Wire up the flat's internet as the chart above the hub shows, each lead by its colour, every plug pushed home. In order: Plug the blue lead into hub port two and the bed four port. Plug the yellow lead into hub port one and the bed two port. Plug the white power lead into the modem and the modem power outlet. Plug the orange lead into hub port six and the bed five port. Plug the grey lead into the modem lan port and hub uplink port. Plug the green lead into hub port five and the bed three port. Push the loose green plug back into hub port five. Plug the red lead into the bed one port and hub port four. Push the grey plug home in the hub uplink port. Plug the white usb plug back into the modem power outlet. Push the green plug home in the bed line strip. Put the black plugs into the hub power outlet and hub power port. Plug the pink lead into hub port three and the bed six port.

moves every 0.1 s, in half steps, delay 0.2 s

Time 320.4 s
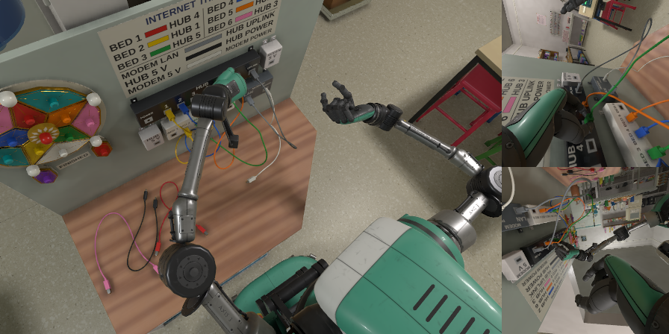C566 R569677385434439543432524430017t515524625i515570626m507543574r490540566l479539560e682694327 L496688388468578553419507441002t516465623i516440624m507455562r489457556l478458551e483665269

L489500508t504463480i507536480
L487500510t505461478i508538477
L488502512t505460478
L484502515i508539477
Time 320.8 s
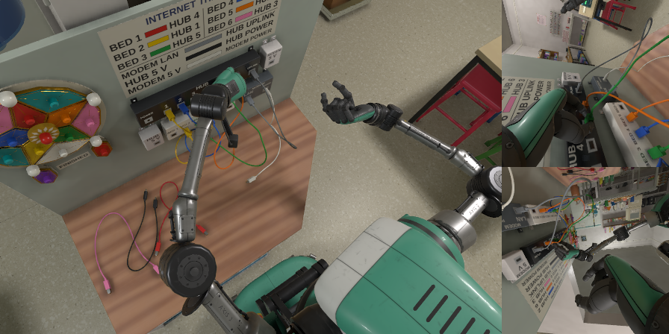C566 R569677385434439543432524430017t515524625i515570626m507543574r490540566l479539560e682694327 L496688388468578553419507442002t516464623i516440624m507455562r489457556l478458551e483666270

L482502517
R497502505 L481502519
L479504519
hold
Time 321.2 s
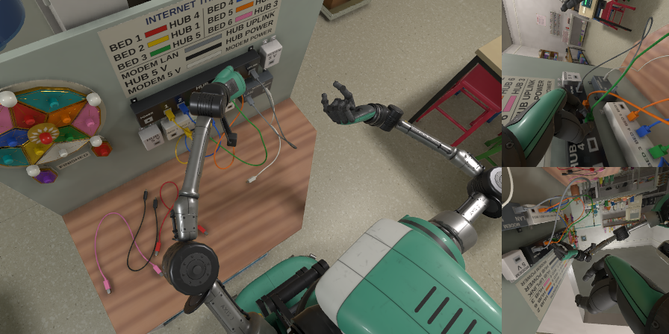C566 R569677385434439543432524431017t515524625i515570626m507543574r490540566l479539560e682694327 L495688389468578553419506442001t517464623i516440625m507455562r489457556l478458551e484667271

hold
hold
hold
hold
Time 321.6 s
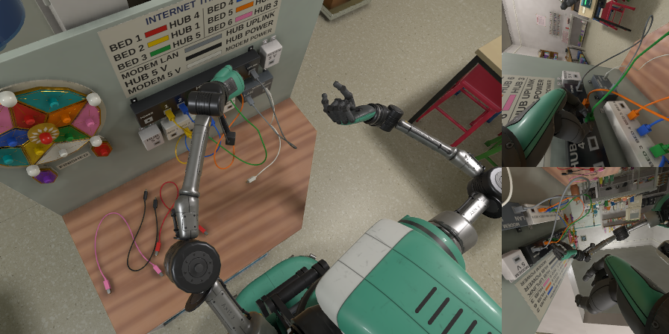C566 R569677385434439543432524430017t515524625i515570626m507543574r490540566l479539560e682694327 L495688389468578553419506442002t517464623i517440625m507455562r489457556l478458551e485667271

L489502508
L492502503t502469485i505531484
L492502503t501489496i502512496
L492502503t501500500i500499500
Lt500501500
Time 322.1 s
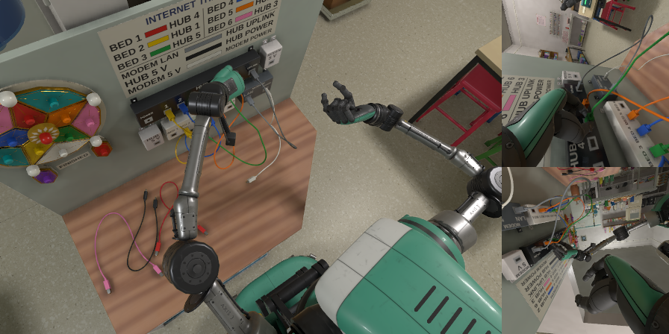C566 R569677385434439543432524430017t515524625i515570626m507543574r490540566l479539560e682694327 L495688389468578553419506442002t517464623i517440625m507455562r489457556l478458551e484666270

L494502503500500500500t500502500i499499500
Lt500502500i500499500
Lt500502500
L505492491
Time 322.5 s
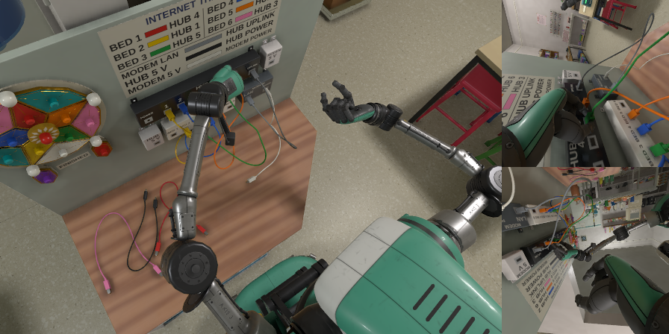C566 R569677386434439543432524430017t515524625i515570626m507543574r490540566l479539560e682694327 L494688390468578554419507442006t518466624i516437625m507455562r489457556l478458551e484666270

L511480480i500500499
L518468469
L523460462
L526454456t499503500i499500500m500501505r500501502l500500502
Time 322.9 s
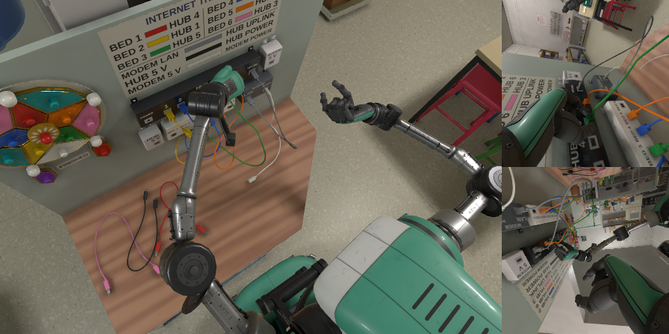C566 R569677386434439543432524430017t515524625i515570626m507543574r490540566l479539560e682694327 L496686387468578554419507442007t518468624i517436625m507455562r489457556l478458551e482664267

L529450451t498503501i499500501m500501506r500502506l501502505
L533446449m500500506r500502504l500501503
R502502500 L532446447i499500501m500499504r500501506l501502505
R511516504506496497500 L530458443t499501500m499499504r500501505l501501504
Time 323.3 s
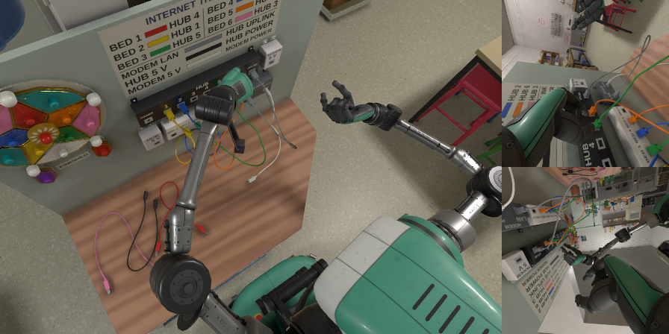C566 R569677385434439543432524430017t515524625i515570626m507543574r490540566l479539560e682694327 L501676378468578554419507442010t516470624i516436625m507456567r490458559l478460554e480657260

R522530511511490492500 L525474438498500498500m499500502l501501503
R522532513517484489500 L514500431491500493500m500500502l500500502
R520528513522482487500 L501522425484502486500m500500502r500500501l500500501
R516526512524480484500 L491542427479502483500
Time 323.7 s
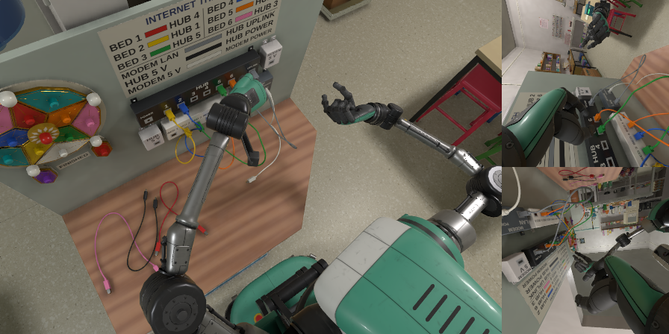C566 R572682387430439537437530429017t515524625i515570626m507543574r490540566l479539560e681694328 L507669365468578553419507442011t515471624i515435626m506455571r490460565l479461559e477653250

R516524512524480482500 L486552431479502481500t500502500i500498500m500500501
R514522512524480482500 L483558438479500479500t500504500i500495500m500501501r500500501
R516520512524480484500 L479562442477500479500e474530461
R514518510522482487500 L476568447477500479500m500501501
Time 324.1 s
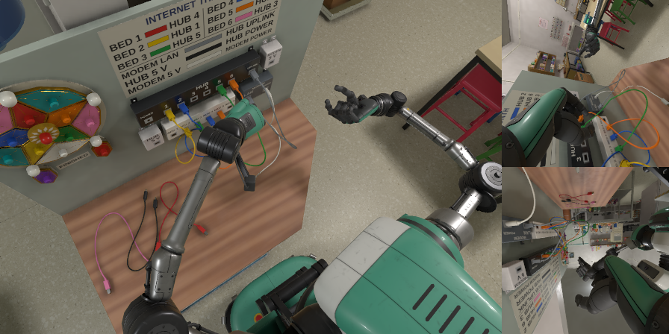C566 R575687388419443516452549427017t515524625i515570626m507543574r490540566l479539560e677697333 L506678350479588543419509442013t515472624i515435626m506455573r490460566l478461560e470659240

R511518508518484487500 L474570451477500481500
R509510507515486490500 L473570456479498481500
R509510505511490492500 L473572457479498481500
R507508503509494495500 L473574457477498481500
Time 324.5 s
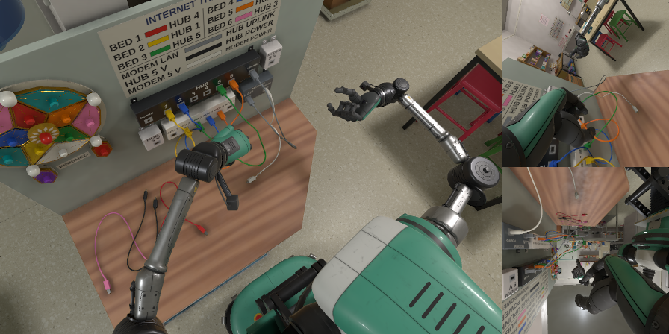C566 R577692390413451497467564430017t515524625i515570626m507543574r490540566l479539560e673700337 L502692339492596528421511440017t515475624i515431626m506456574r490460566l478461560e465666233

R505506503507494495500 L474574459477498481500
L472576464477496481500
L468580464477496481500
L464592463475494480500
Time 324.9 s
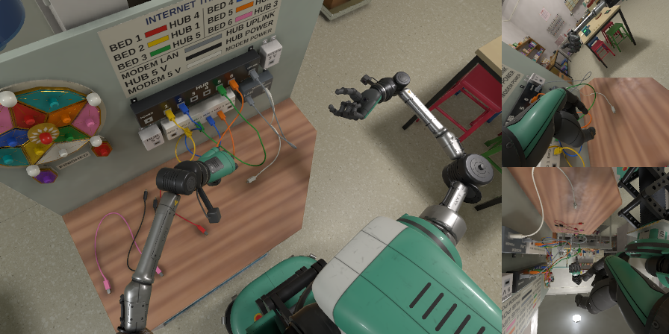C566 R579693390411455489473569433017t515524625i515570626m507543574r490540566l479539560e671700339 L497708329505599513424512436017t515475624i515431626m506456574r490460566l478461560e461674229

L461604459470494476500e489538492
L460614462468492476500e492540501
L456616464466492477500e494540511
L457620470466492477500e496542525
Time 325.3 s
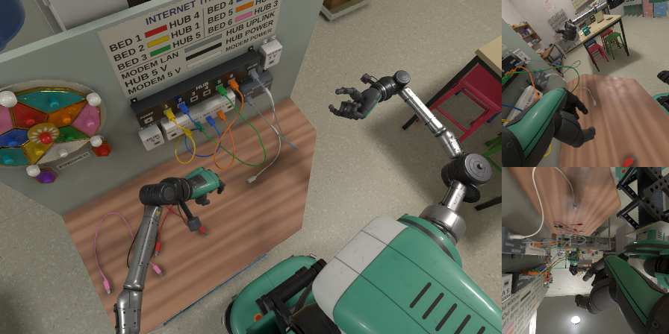C566 R579693390411455489473569433017t515524625i515570626m507543574r490540566l479539560e671700339 L490728321521598494428511431017t515475624i515431626m506456574r490460566l478461560e459683227

L460618478466492479500
L464610487469492480500
L469598495473492484500
L478578503482494489500
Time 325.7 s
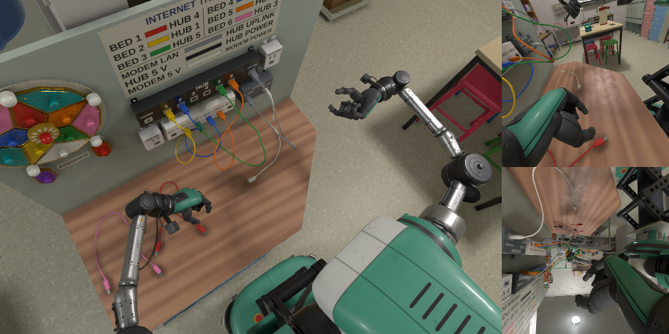C566 R579693390411455489473569433017t515524625i515570626m507543574r490540566l479539560e671700339 L482753314538588473434505425017t515475624i515431626m506456574r490460566l478461560e458692234

L485558508489496496500
L493530507
hold
hold
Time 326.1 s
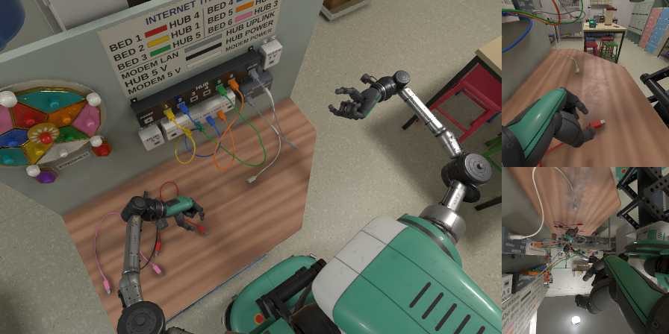C566 R578693390411455489473569433017t515524625i515570626m507543574r490540566l479539560e671700339 L478768314545581464437500422017t515475624i515431626m506456574r490460566l478461560e460699241

L500498498500500500500
hold
L500500500
L502502500
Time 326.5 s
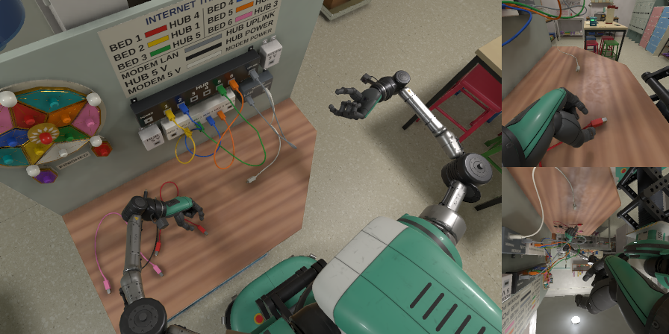C566 R579693390411455489473569433017t515524625i515570626m507543574r490540566l479539560e671700339 L478768314545581464437500422017t515475624i515431626m506456574r490460566l478461560e460699241

L503510495500500502500
L506518489503500504500
L508522487
L508520489502498502500
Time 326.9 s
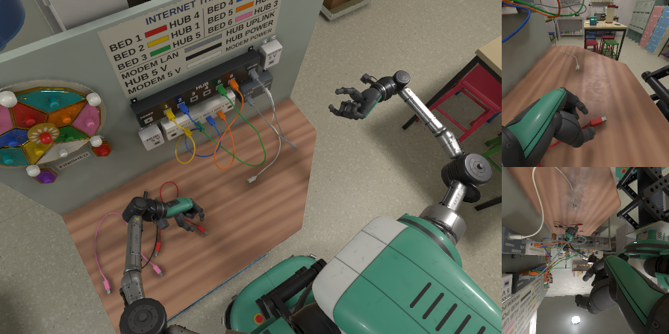C566 R579694390411455489473569433017t515524625i515570626m507543574r490540566l479539560e671700339 L478771313544582464437500422017t515475624i515431626m506456574r490460566l478461560e460700240

L509518491
L507514493500500502500t500497500i500504500
L505508495t500495500i500506500
Li500506500
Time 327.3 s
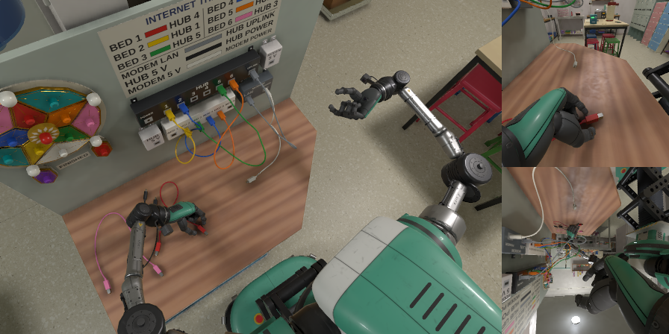C566 R579693390411455489473569433017t515524625i515570626m507543574r490540566l479539560e671700339 L480774312544583465438500422016t515475624i515431626m506456574r490460566l478461560e459700238

Lt499495500i500507500
Lt500496500i501508499
Lt500496500i501508499
Lt500496500i501508499
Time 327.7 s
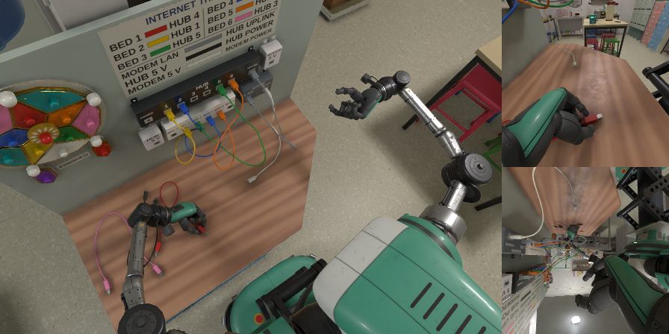C566 R579694390411455489473569433017t515524625i515570626m507543574r490540566l479539560e671700339 L480774312543583465438500422007t515469624i516437626m506456574r490460566l478461560e459700238

Lt499496500i500505500
Lt499496498i500505498
Lt500485494i502515493m500500498r500500497l501500498
Lt502474489i505524488m500500497
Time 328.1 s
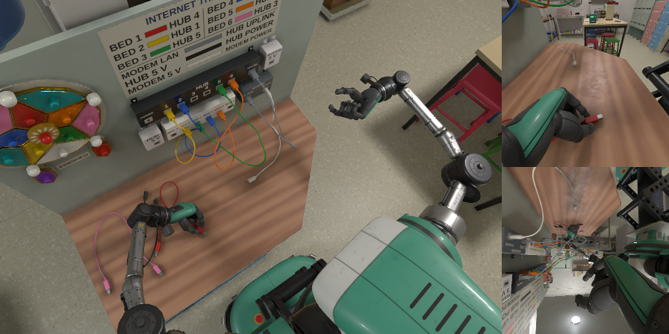C566 R579693390411455489473569433017t515524625i515570626m507543574r490540566l479539560e671700339 L480774311543583465438499422003t516467625i516443626m506456574r490460566l478461560e459700238

Lt502471488i505525487m500500497r500500497l501499497
Lm500500497r500500497l501499497
Lm500500497
L502500500t502473488m500500497r500500497l500500498
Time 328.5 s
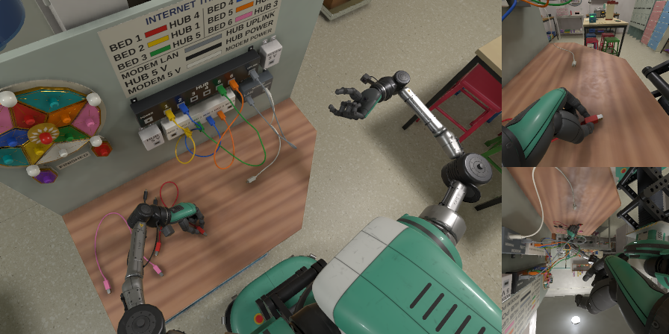C566 R579693390411455489473569433017t515524625i515570626m507543574r490540566l479539560e671700339 L480774311543583465438499422000t516466624i516444625m506456570r490460562l479460556e459700238

L509480493494506501500m500500497r500500497l500500498
L518456487486514504500
L523444489480524513500t502476490i504523489m500500497r500499497l500499498
L519448489475530522500t503473488i505525487m500500497l500499498
L517450491474536530500m500500497r500499498l500499498
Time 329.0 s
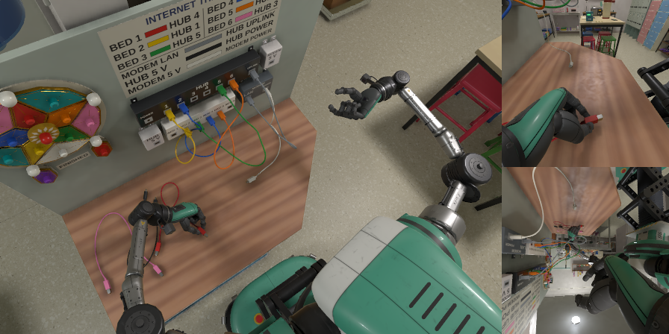C566 R578693390411455489473569433017t515524625i515570626m507543574r490540566l479539560e671700339 L482769309539582457433493426000t516465624i516444625m507456567r490460559l479460554e460696240

L517450491475538532500m500499498r500499498e524442553
L517450491477538534500m500499498l500499499
L517450491479538536500
L517450491481538537500r500498499
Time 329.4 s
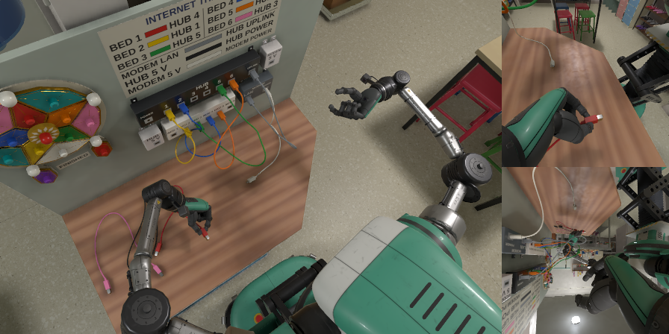C566 R579693390411455489473569433017t515524625i515570626m507543574r490540566l479539560e671700339 L485758307508577436421466449000t515465623i516444625m507455564r490458556l478459551e464685250

L515450494484538539500
L515452494488538540500
L515452494490538540500
L515450492492538542500
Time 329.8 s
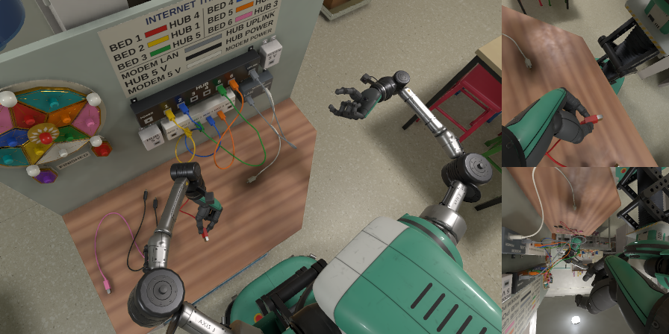C566 R579694390411455489473569433017t515524625i515570626m507543574r490540566l479539560e671700339 L487748305470565431424440477001t515465623i516444625m507455563r490457555l478458551e471674258

L513450492496538541500
L513452492498538541500
L511452492500536540500
L511452492504536540500
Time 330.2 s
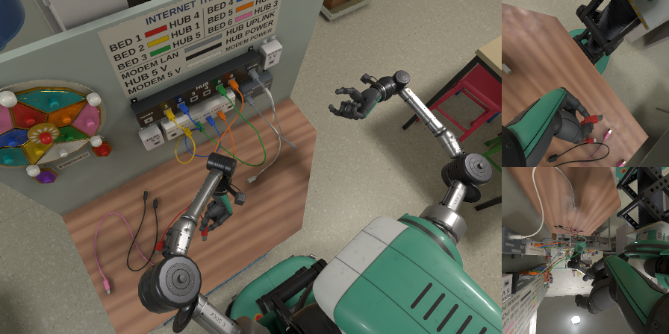C566 R579693390411455489473569433017t515524625i515570626m507543574r490540566l479539560e671700339 L488737304435548442442419499001t515465623i516444625m507455563r490457555l478458551e478664262

L509452493508538539500
L509454491510538539500
L507454491512538539500
L505452493514538538500
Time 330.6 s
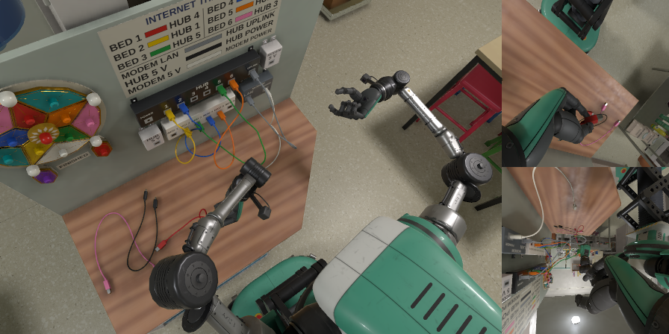C566 R579694390411455489473569433017t515524625i515570626m507543574r490540566l479539560e671700339 L489726303410527465469405508001t515465623i516444625m507455563r490457555l478458551e485653262

L505450493516538536500
L503442493514542524500e517454453
L503434493508548513500
L501428494503554504500t504476490i505522489
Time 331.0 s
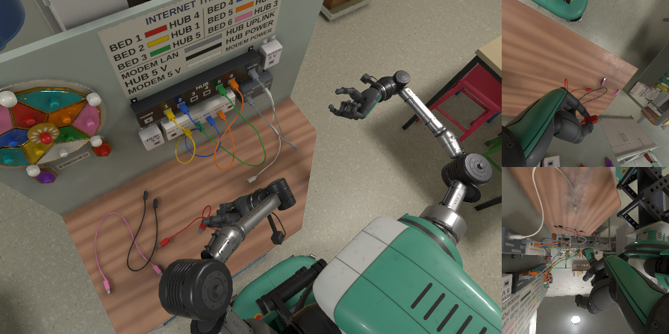C566 R579694390411455489473569433017t515524625i515570626m507543574r490540566l479539560e671700339 L490715303400504493496400502001t515465623i516444625m507455563r490457555l478458551e491644255

L501426494500556500500t504475489i505524488e445506403
L497424494498556500500t504473488i505525487e425536404
L493424497498554500500e421556407
L494424501498554500500e429564407
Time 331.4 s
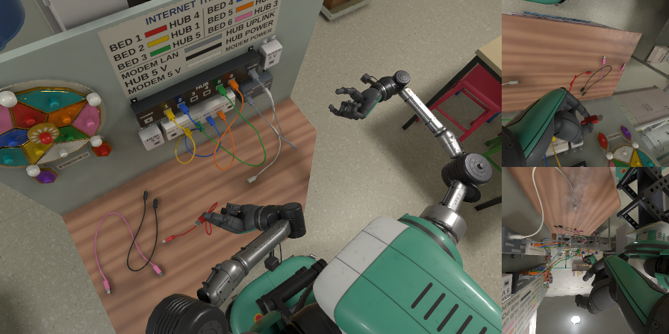C566 R579693390411455489473569433017t515524625i515570626m507543574r490540566l479539560e671700339 L491700303405501532499400500001t515465623i516444625m507455563r490457555l478458551e481644236

L494424501500554500500e439576414
L494422501500556500500e449582419
L492424501498556500500e464574422
L490426503498556502500e477566431
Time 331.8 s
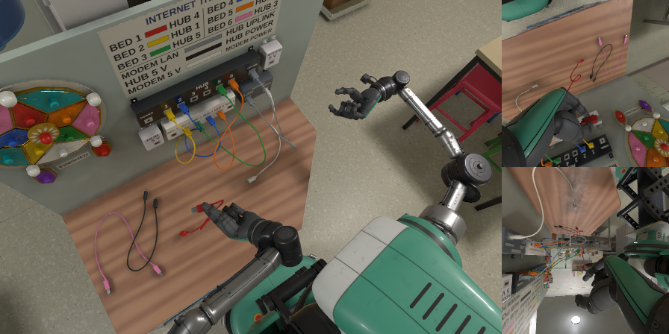C566 R579693390411455489473569433017t515524625i515570626m507543574r490540566l479539560e671700339 L490683305425501567499400500001t515465623i516444625m507455563r490457555l478458551e468659217

L491426505500554502500e485558444
L491428505500552500500
L491430507500550500500
L491434507500548502500
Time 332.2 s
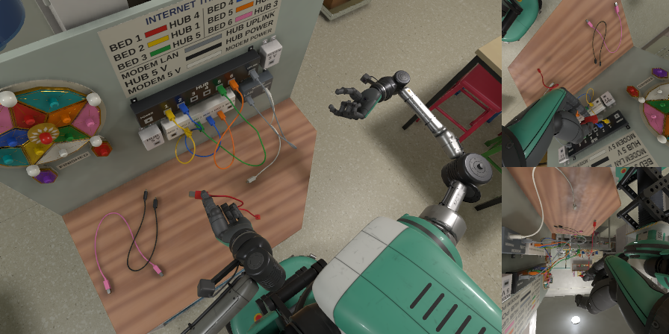C566 R579694390411455489473569433017t515524625i515570626m507543574r490540566l479539560e671700339 L489668306457501590499400501001t515465623i516444625m507455563r490457555l478458551e464671205

L493438507500546502500
L493442507500544500500
L493446507500540500500
L493450507502536500500
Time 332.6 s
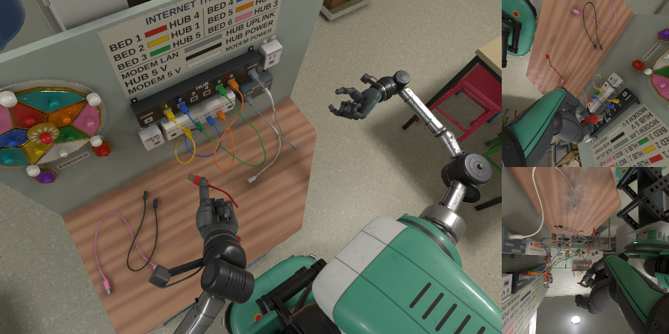C566 R579693390411455489473569433017t515524625i515570626m507543574r490540566l479539560e671700339 L489654308489501599500400501001t515465623i516444625m507455563r490457555l478458551e464674202

L493454507502534502500
L493458505500532502500
L495462505500528500500
L495466505500526500500t504481493i503519492
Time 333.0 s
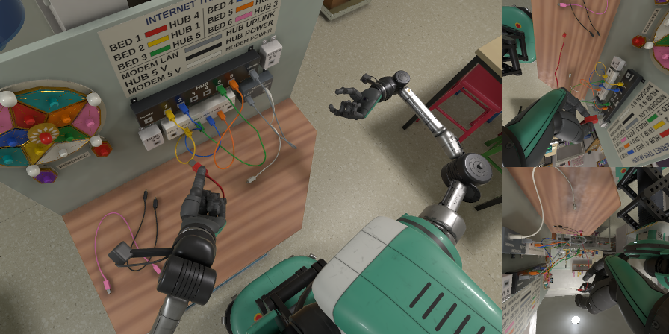C566 R579693390411455489473569433017t515524625i515570626m507543574r490540566l479539560e671700339 L488644309515500599500400500001t515465623i516444625m507455563r490457555l478458551e463673205

L497468505500522500500t503489497i501511496
L497470505500516500500e503482518
L499470504500512500500i502511496e504482514
L498480500
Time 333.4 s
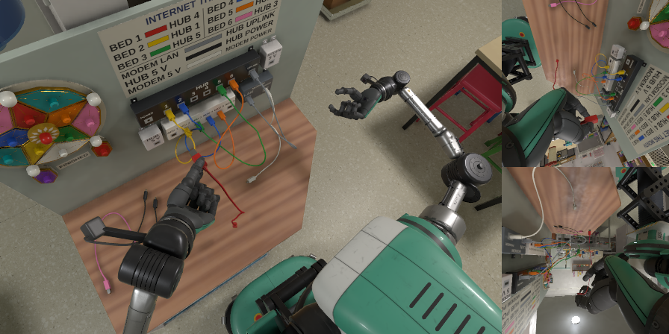C566 R579693390411455489473569433017t515524625i515570626m507543574r490540566l479539560e671700339 L488637310533501595500400501002t516466624i516443625m507455563r490457555l478458551e463670210

hold
L500498500502500500500
hold
hold
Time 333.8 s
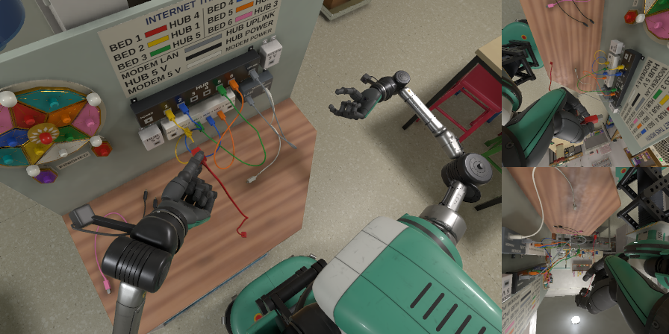C566 R579694390411455489473569433017t515524625i515570626m507543574r490540566l479539560e671700339 L487634310536501593500400501002t516466624i516443625m507455563r490457555l478458551e464669211

hold
hold
hold
hold
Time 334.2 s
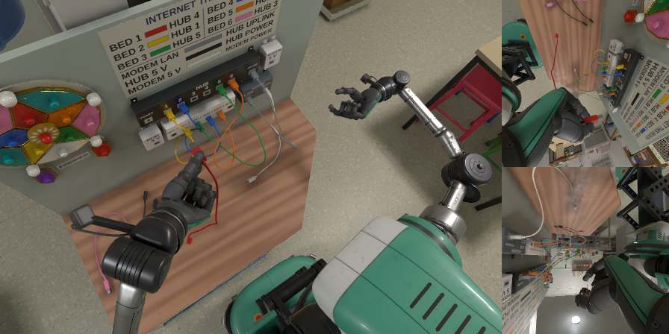C566 R579693390411455489473569433017t515524625i515570626m507543574r490540566l479539560e671700339 L487634311536500593500400500002t516466624i516443625m507455563r490457555l478458551e464669211

hold
hold
hold
hold
